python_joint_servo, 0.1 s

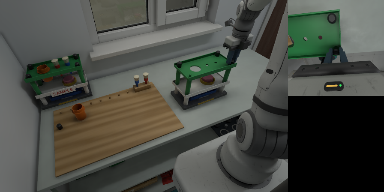R joints 34 16 114 0 50 -33, 434 -254 213, 0 0 -100, -1 -100 0, 21. Torso joints 504. Base. Camera -70 375 674, 68 -25 -69, -38 -92 -5
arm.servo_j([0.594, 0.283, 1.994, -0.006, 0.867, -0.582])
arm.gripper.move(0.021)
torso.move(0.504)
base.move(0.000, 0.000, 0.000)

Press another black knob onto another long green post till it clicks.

arm.servo_j([0.594, 0.304, 1.997, -0.008, 0.854, -0.580])
arm.gripper.move(0.011)
